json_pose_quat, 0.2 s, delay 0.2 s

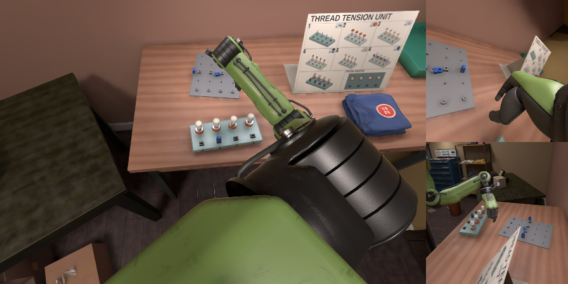R 446 -488 113, -8 0 -100, 5 -100 0, 14, tips 15 26 124, 15 68 125, 7 43 74, -10 40 66. Base. Head -40 62. Camera 98 -43 680, 36 -30 -88, -64 -77 0
{"arm": {"position": [0.446, -0.488, 0.113], "rotation": [0.001, 0.999, 0.024, -0.039], "gripper": 0.014, "thumb": [0.015, 0.026, 0.124], "index": [0.015, 0.068, 0.125], "middle": [0.007, 0.043, 0.074], "ring": [-0.010, 0.040, 0.066]}, "base": [0.000, 0.000, 0.000], "head": [-0.698, 1.082]}

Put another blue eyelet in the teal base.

{"arm": {"position": [0.448, -0.487, 0.113], "rotation": [0.000, 0.999, 0.025, -0.039], "index": [0.015, 0.067, 0.125]}, "base": [0.000, 0.000, 0.177], "head": [-0.697, 1.082]}
